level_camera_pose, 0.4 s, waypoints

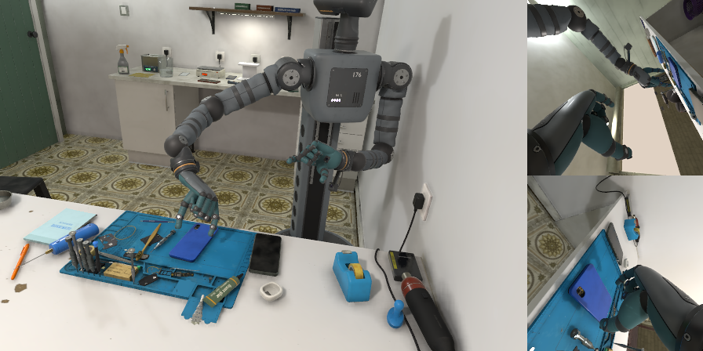R -144 509 741, -18 78 -60, 95 -2 -31, 50, tips 15 2 124, 14 91 126, 6 43 72, -10 40 62, -22 39 56. L 132 390 855, -38 -4 -92, 87 33 -37, 60, tips 15 4 124, 15 -97 125, 6 -43 74, -10 -40 66, -21 -39 60. Camera 558, 2 43 90, 100 -5 0
R464627435482578440595498469050t500500500i500500500m500500500r500500500l500500500 L533597464462496408587533463060t500500500i500500500m500500500r500500500l500500500

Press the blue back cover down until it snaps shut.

R464626435482578440595498469050i501500500m500501502r500500504l501500503 Li499499500l501500499
